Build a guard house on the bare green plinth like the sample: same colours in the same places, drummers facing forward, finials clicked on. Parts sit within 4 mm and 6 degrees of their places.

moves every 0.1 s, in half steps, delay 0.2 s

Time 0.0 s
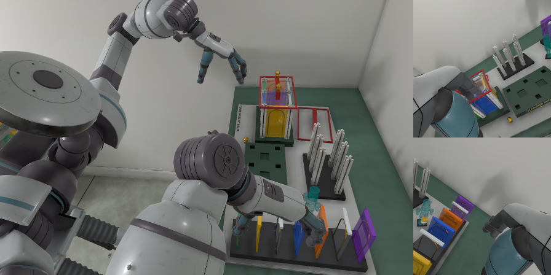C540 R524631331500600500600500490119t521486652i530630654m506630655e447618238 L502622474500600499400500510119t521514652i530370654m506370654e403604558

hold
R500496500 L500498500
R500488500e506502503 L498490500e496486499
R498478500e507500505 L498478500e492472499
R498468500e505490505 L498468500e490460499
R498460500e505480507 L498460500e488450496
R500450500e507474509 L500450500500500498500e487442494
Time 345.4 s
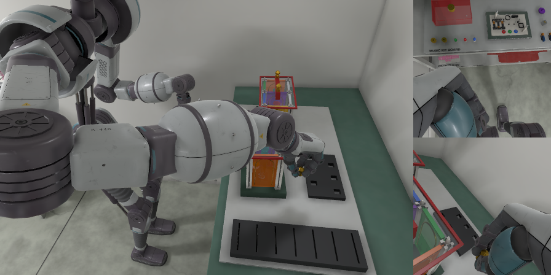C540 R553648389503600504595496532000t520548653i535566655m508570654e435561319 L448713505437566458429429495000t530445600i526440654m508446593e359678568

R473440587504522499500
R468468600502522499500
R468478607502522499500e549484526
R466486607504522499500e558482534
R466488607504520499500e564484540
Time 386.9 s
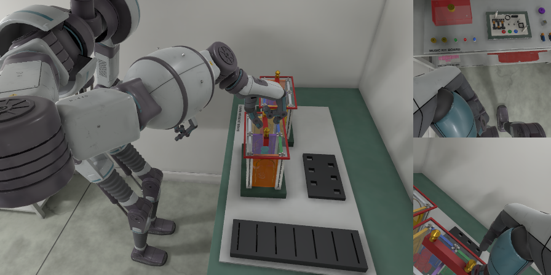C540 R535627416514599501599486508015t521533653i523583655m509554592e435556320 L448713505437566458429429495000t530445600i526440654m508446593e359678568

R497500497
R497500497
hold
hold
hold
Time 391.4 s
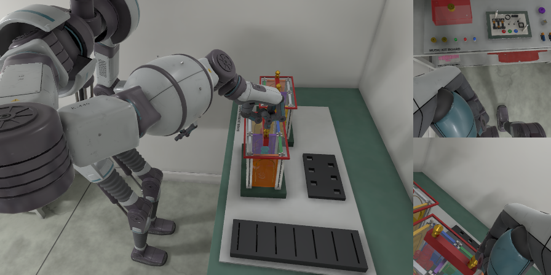C540 R534631416515599502599485508000t530554600i526559654m509554593e434559319 L448713505437566458429429495000t530445600i526440654m508446593e359678568

hold
Ri499502500
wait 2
Ri499503501
Ri499504501
Ri499503501
hold
R504496499
R501486497
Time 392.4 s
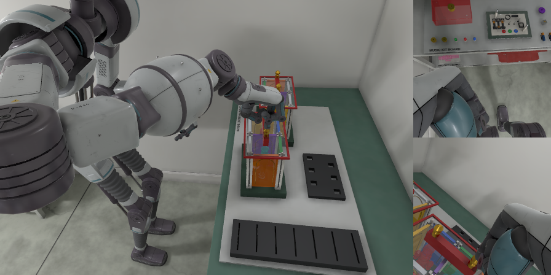C540 R534631416515599502599485508000t530554600i526559654m509554593e434559319 L448713505437566458429429495000t530445600i526440654m508446593e359678568

R499464496
R489432494i500499500e480468497
R471416481i500498499e454466486
R448430464e426484475
R431454449i500499500e406508467
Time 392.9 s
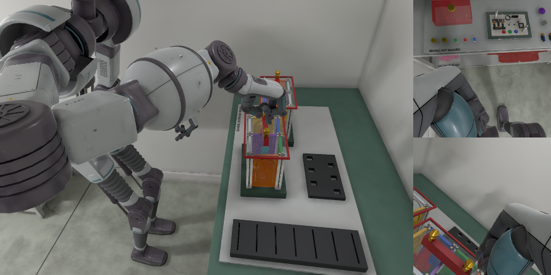C540 R534623415514599501599486508000t530555600i525562654m509554593e432556318 L449713505437566458429429495000t530445600i526440654m508446593e359678568

R424470441i500498500e393518466
R430482446i500499500
R443486458
R465490475
R486500491
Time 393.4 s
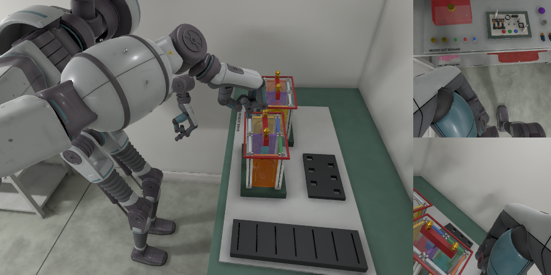C540 R517610403515599502599485508000t530555600i526560654m509554593e408557311 L448713505437566458429429495000t530445600i526440654m508446593e359678568

R499502498
hold
hold
Rt500500503i500503501m500500501
Rt499499519i498520505m499501514
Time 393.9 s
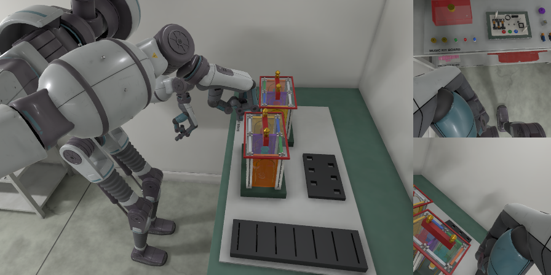C540 R512609399514599501599486508000t530555600i526560654m509554593e401560310 L449713505437566458429429495000t530445600i526440654m508446593e359678568

Rt496479545i498541505m498518541
Rt493445549i502558499m497545555
Rt494439531i504543497m498570542
Rt496456508i506528495m499548520
Rt498479497m500527502
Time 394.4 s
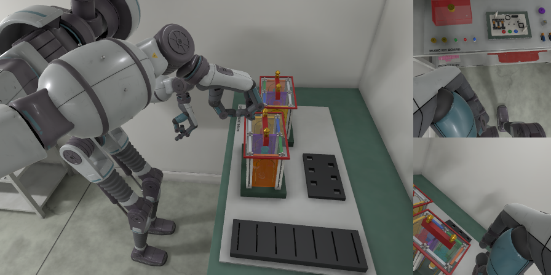C540 R512609399514599501599486508032t526534645i524601659m507572636e401559310 L448713505437566458429429495000t530445600i526440654m508446593e359678568

Rm500513499
hold
hold
hold
hold
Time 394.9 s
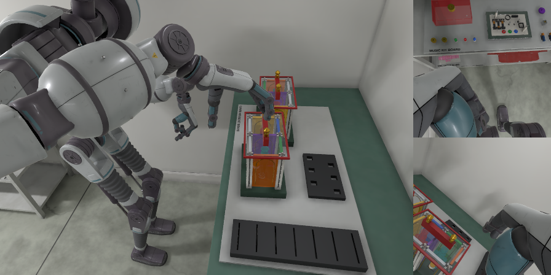C540 R512609399514599501599486508119t521487652i530629654m505629655e401559310 L448713505437566458429429495000t530445600i526440654m508446593e359678568

hold
hold
hold
hold
hold
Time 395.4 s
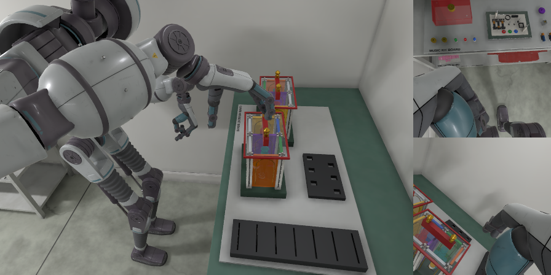C540 R512609399514599501599486508119t521487652i530629654m505630654e401560310 L448713505437566458429429495000t530445600i526440654m508446593e359678568

hold
hold
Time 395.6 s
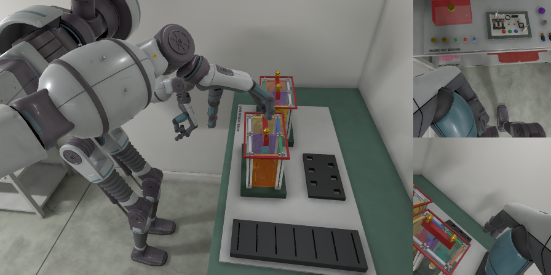C540 R512609399514599501599486508119t521487652i530629654m505630654e401560310 L448713505437566458429429495000t530445600i526440654m508446593e359678568

hold
hold
hold
hold
hold
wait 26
done
